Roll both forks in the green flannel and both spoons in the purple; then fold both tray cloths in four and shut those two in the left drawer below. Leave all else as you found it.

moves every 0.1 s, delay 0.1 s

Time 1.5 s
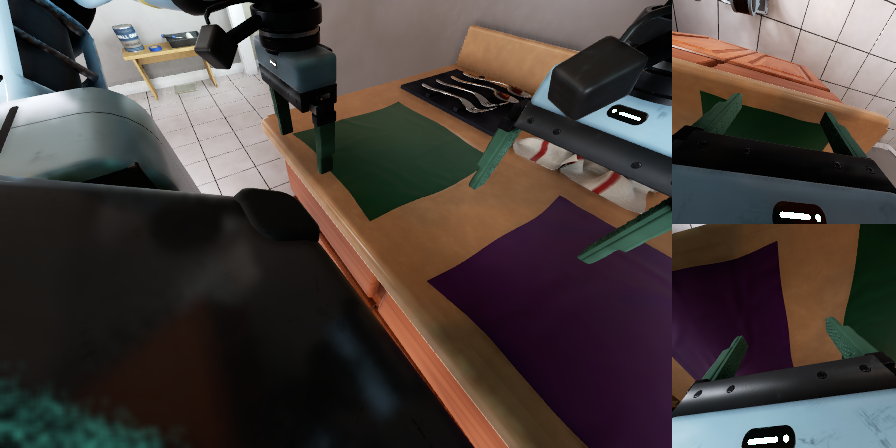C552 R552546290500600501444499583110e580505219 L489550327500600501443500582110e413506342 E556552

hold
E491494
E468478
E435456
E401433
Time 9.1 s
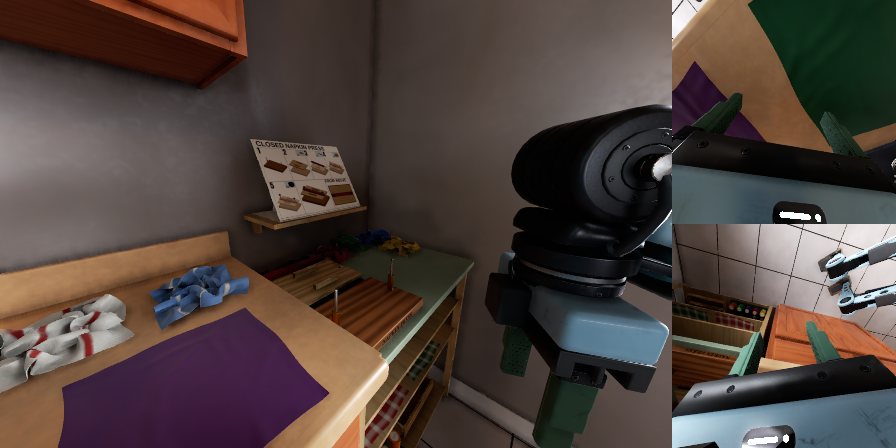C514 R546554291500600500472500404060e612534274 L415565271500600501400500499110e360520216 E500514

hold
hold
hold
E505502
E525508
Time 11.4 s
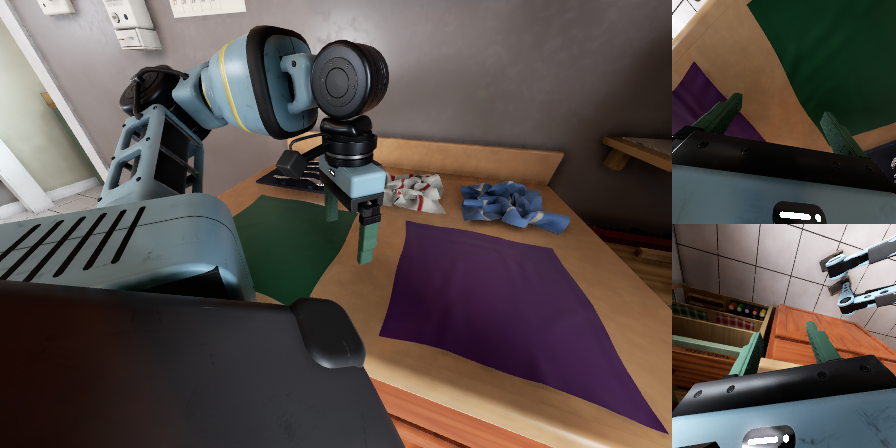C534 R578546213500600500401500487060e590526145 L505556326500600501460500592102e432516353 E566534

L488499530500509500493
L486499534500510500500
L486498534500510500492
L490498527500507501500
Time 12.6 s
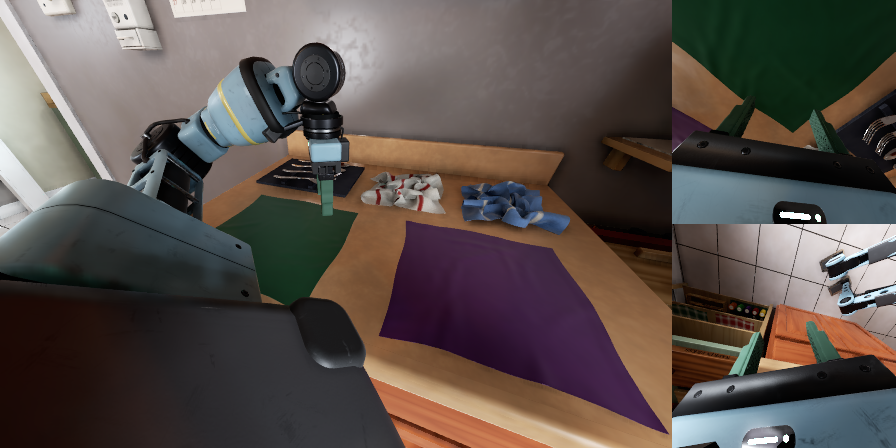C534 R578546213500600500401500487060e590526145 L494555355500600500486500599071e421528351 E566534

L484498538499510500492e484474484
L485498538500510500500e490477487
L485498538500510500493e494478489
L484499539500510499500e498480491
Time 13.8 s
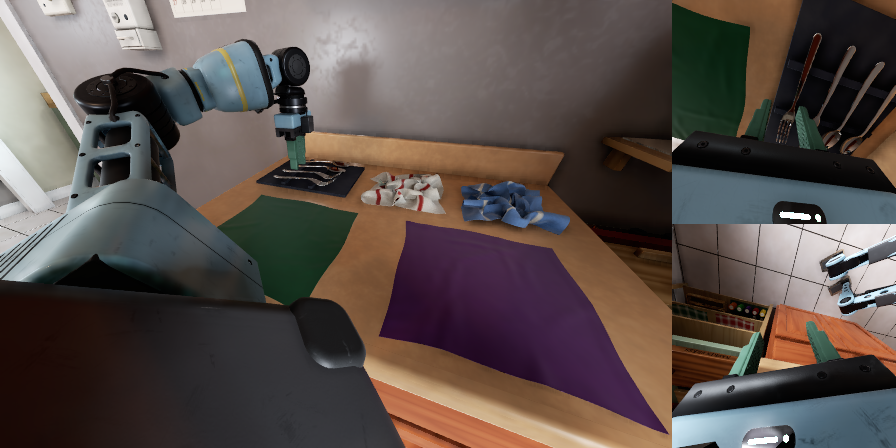C534 R578546213500600500401500487060e590526145 L474552402500600499528501596036e423515348 E566534

L498500505
hold
hold
L502504501
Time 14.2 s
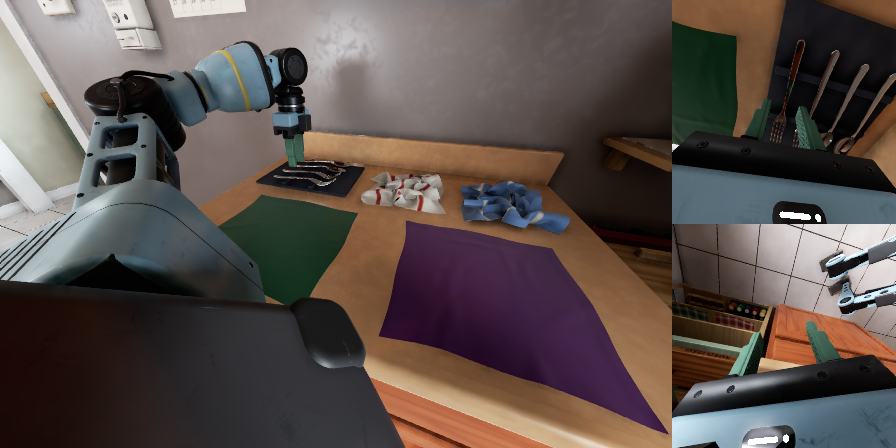C534 R578546213500600500401500487060e590526145 L473552404500600500530500595036e423515348 E566534

L504509502500500500496
L505515502
L505518502
L504519502
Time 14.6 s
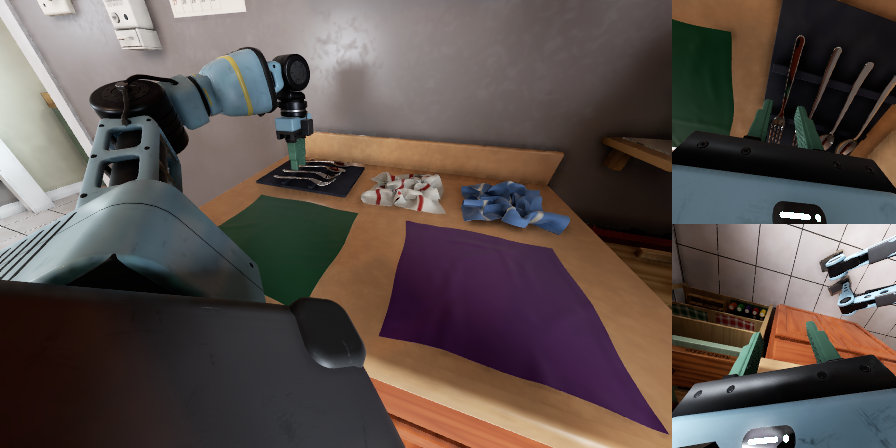C534 R578546213500600500401500487060e590526145 L475556405500600500530500595032e423517349 E566534

L503519501
L502516500
L501512500
L500506500
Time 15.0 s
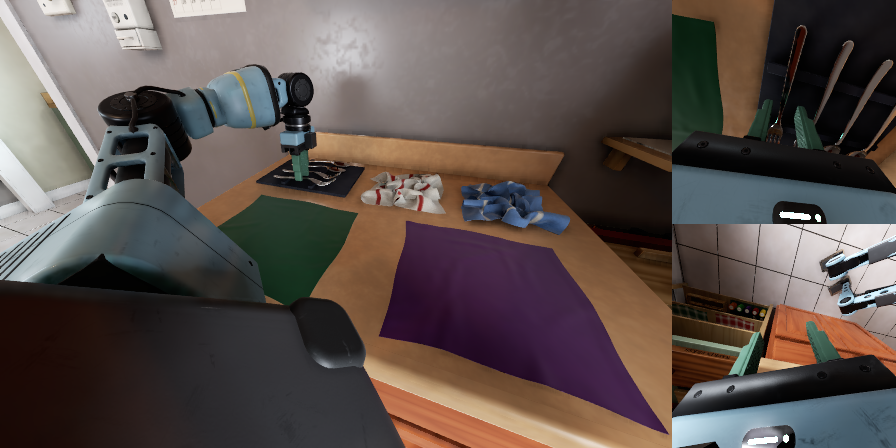C534 R578546213500600500401500487060e590526145 L476564405500600500530500595032e423520350 E566535

hold
L500500500
hold
L500500500500500500495
hold
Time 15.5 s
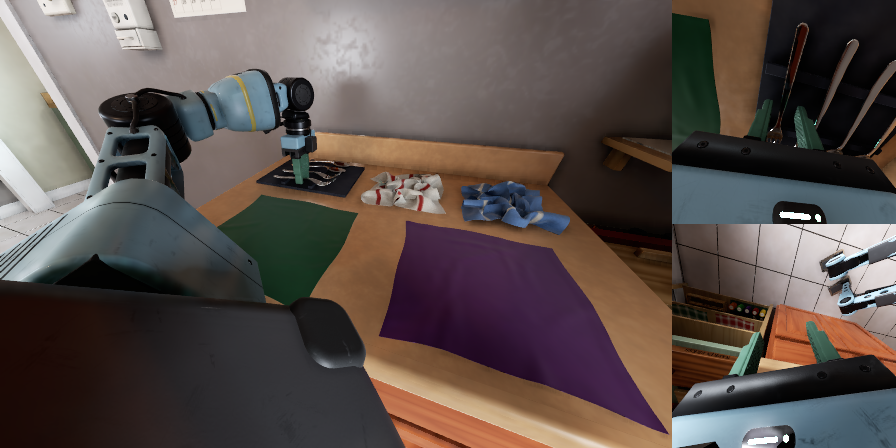C534 R578546213500600500401500487060e590526145 L476565405500600500530500595032e423520350 E566534

L500500500500500500495
hold
L500500500500500500495
hold
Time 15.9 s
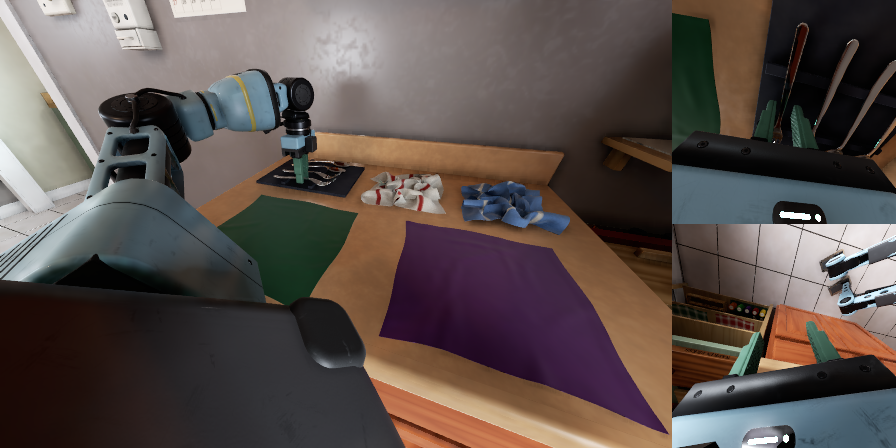C534 R578546213500600500401500487060e590526145 L476565405500600500530500595017e423520350 E566534

L500500500500500500495
hold
L500500500500500500497
hold
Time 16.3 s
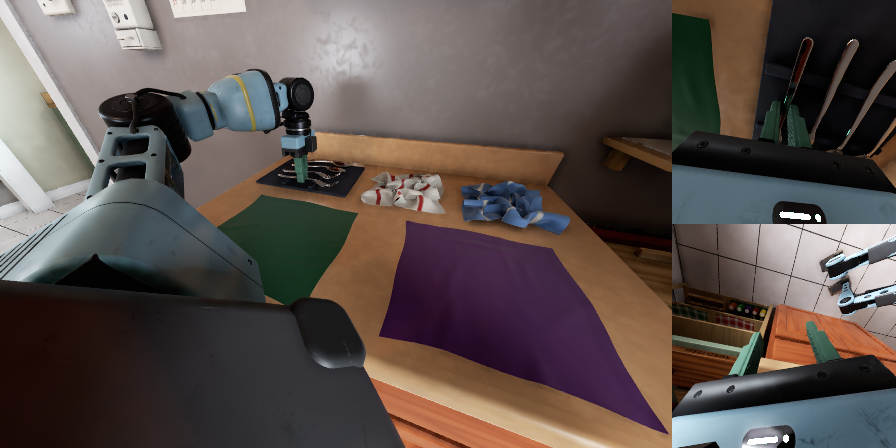C534 R578546213500600500401500487060e590526145 L476565405500600500530500595009e423520350 E566534

L500500500500500500497
hold
hold
hold
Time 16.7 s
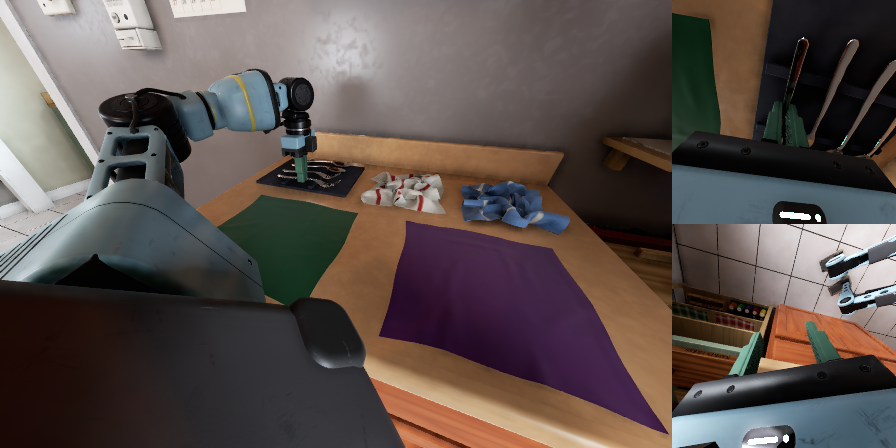C534 R578546213500600500401500487060e590526145 L476565405500600500530500595007e423520350 E566534

L499494500
L499487498
L499482494
L499481489
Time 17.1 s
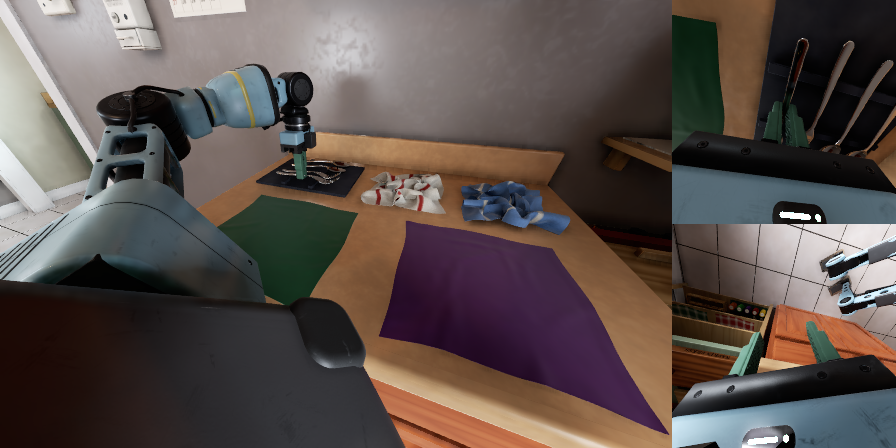C534 R578546213500600500401500487060e590526145 L475560404500600500530500595007e423519349 E566535

L499485482
L499490476500501500500
L499494470
L499497466499501500500
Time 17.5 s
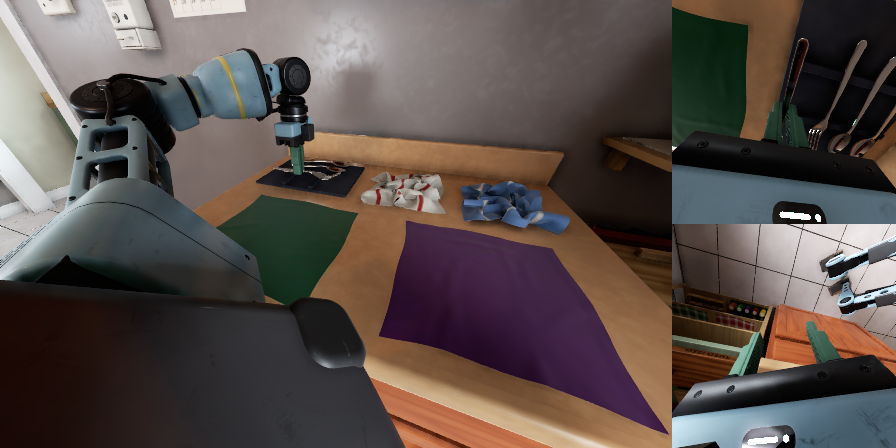C534 R578546213500600500401500487060e590526145 L475555394500600501531499595007e417515344 E566535

L499499464499502500500
L499500464
L499500464500501500500
L499501465500501500500
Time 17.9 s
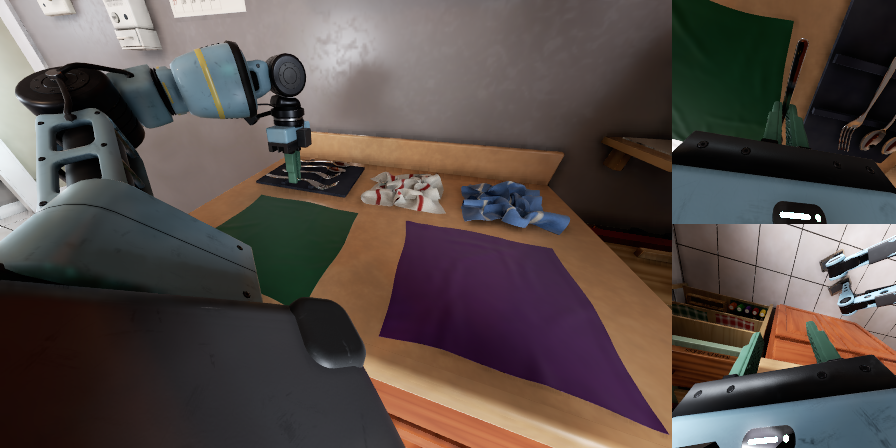C534 R578546213500600500401500487060e590526145 L475555378500600500533500594007e410511338 E566535

L500504468499502500500
L499508471
L499514475
L499517480500500500500
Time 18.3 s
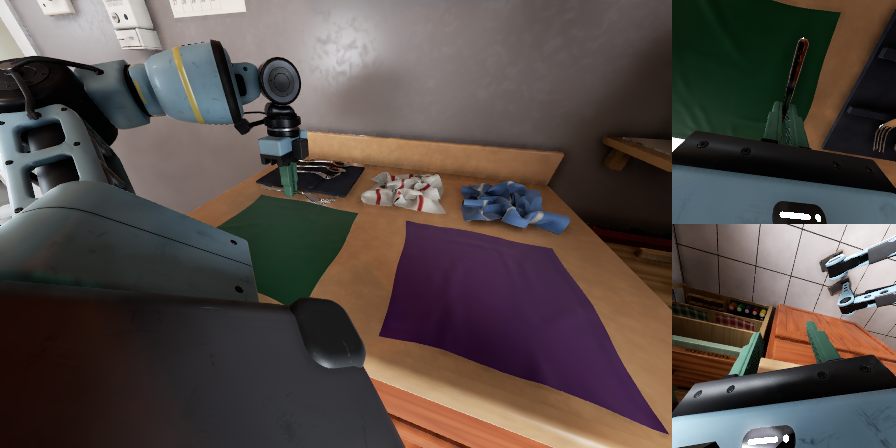C534 R578546213500600500401500487060e590526145 L474559366500600500534500594007e405510332 E566535

L500516486
L500513491
L500508496
L500502499
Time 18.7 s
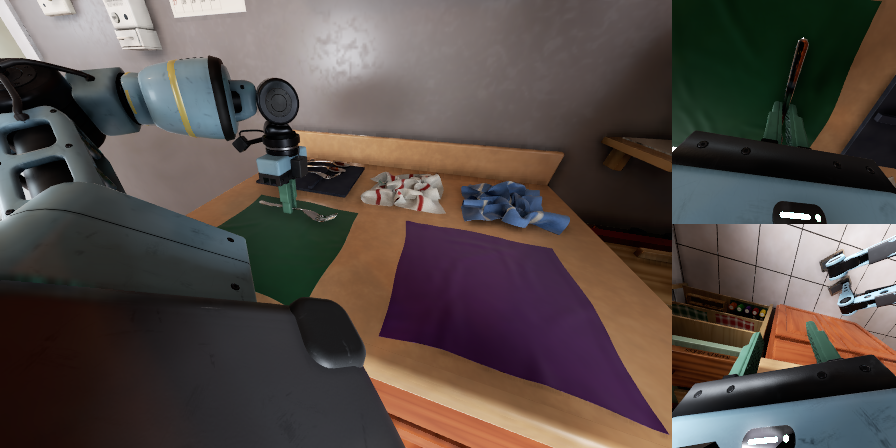C534 R578546213500600500401500487060e590526145 L474565361500600500534500594007e404511331 E566535

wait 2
L500501500
L500502500
L500502500
L500503500
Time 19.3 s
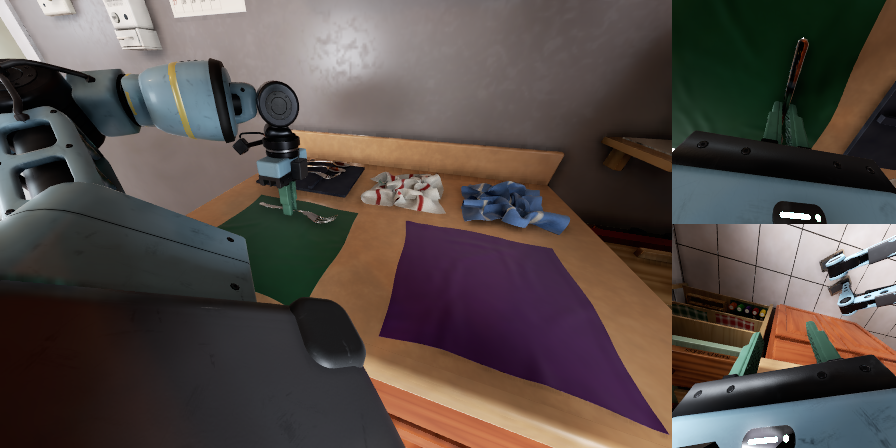C534 R578546213500600500401500487060e590526145 L474566361500600500534500594007e404511331 E566535

L500503500
L500503500
L500502500
L500502500
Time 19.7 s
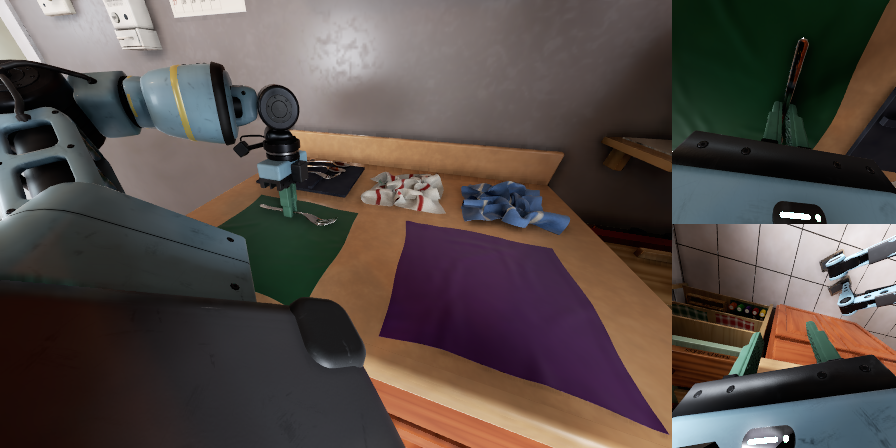C534 R578546213500600500401500487060e590526145 L474567361500600500534500594007e404511331 E566534

L500502500
hold
hold
hold
L500500500500500500523
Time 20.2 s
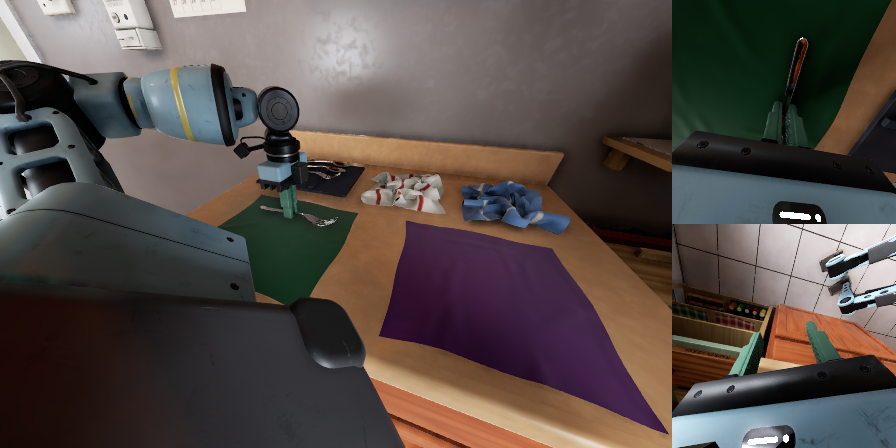C534 R578546213500600500401500487060e590526145 L474567361500600500534500594007e403511331 E566534

hold
hold
hold
hold
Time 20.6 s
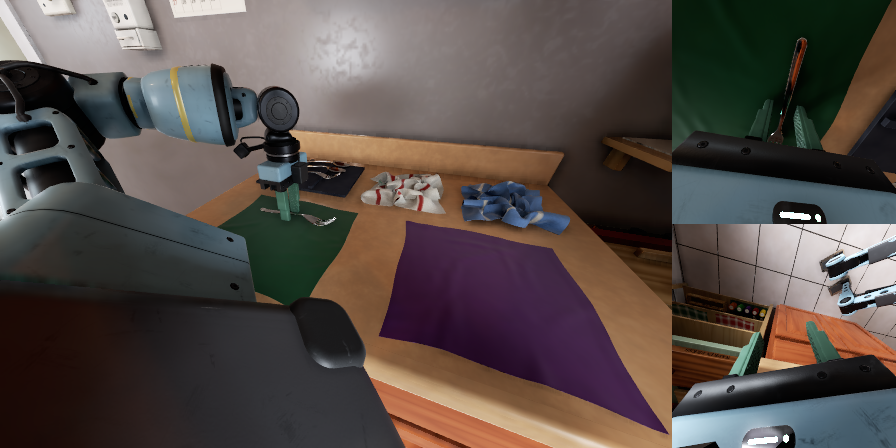C534 R578546213500600500401500487060e590526145 L474567361500600500534500594030e403511331 E566534

hold
L500493500
L500485501
L500479504
L501477507
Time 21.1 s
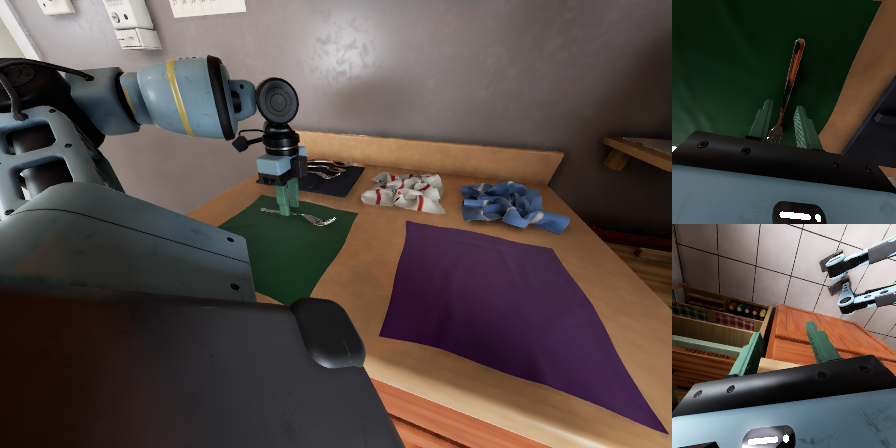C534 R578546213500600500401500487060e590526145 L474562362500600500534500594030e404510331 E566534

L502480514
L502484521
L502490529500499500500
L503496534
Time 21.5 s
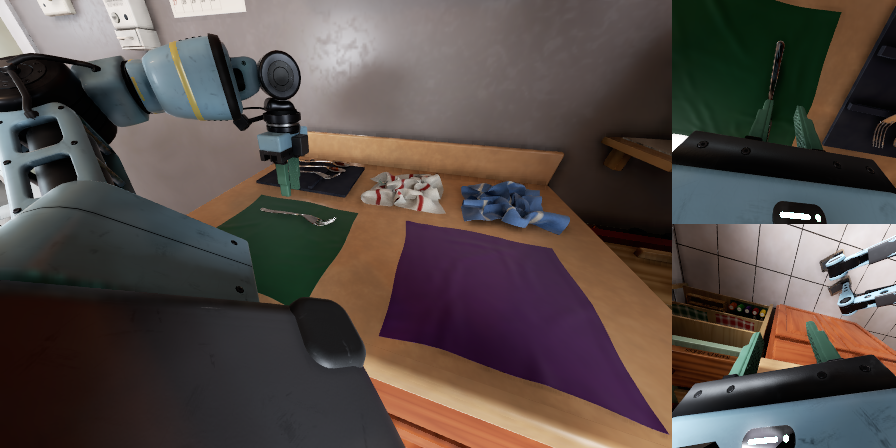C534 R578546213500600500401500487060e590526145 L475554371500600500534500594030e408510335 E566535

L504499537500499500500
L504500538500499500500
L504500539501499500500
L503500540501499500500e521506517
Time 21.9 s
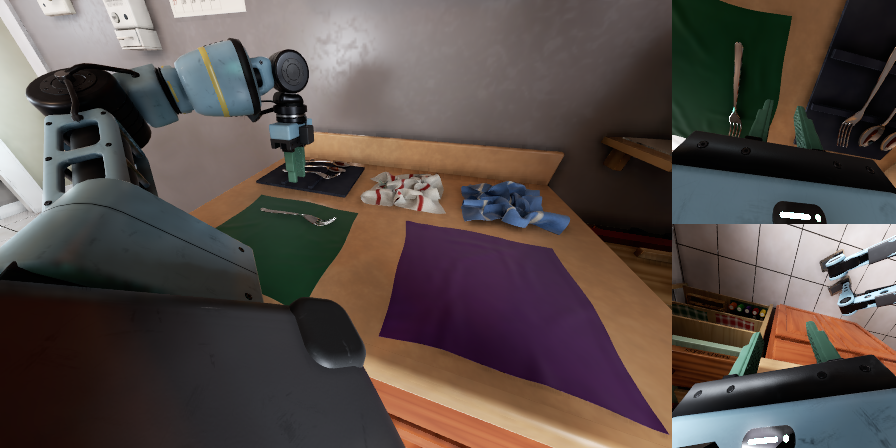C534 R578546213500600500401500487060e590526145 L477554387500600499533501595030e415513343 E566535

L503501540e522506516
L503501539501498500500e523506516
L503502538e524505515
L502504537500499500500e526501512
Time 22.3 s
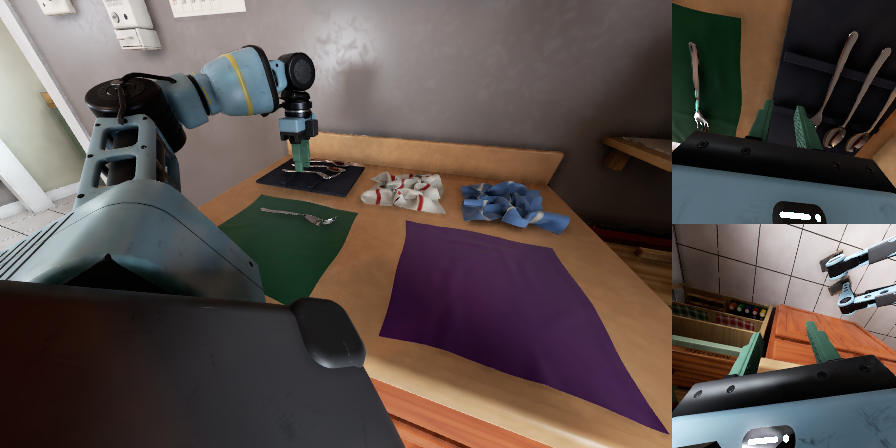C534 R578546213500600500401500487060e590526145 L478554404500600500531500595030e426516350 E566535

L502506533500499500500
L503508529
L502509522501499499500
L501510514
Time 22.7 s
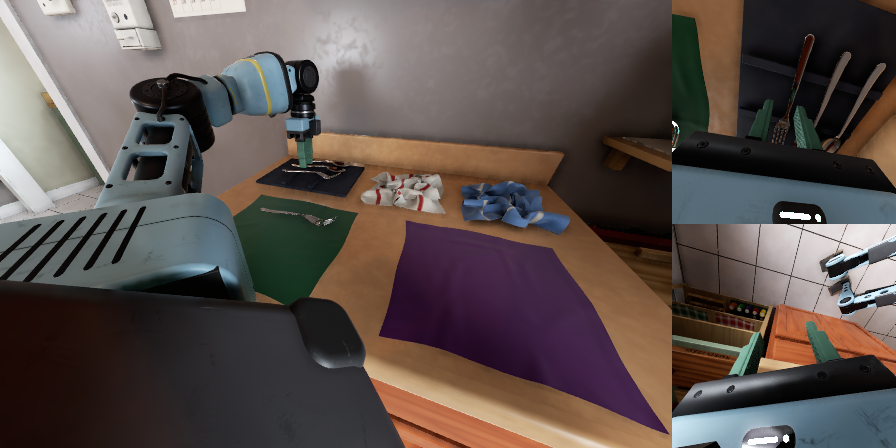C534 R578546213500600500401500487060e590526145 L479557416500600499530501595030e436516353 E566534

L501506507501500500500
hold
hold
hold
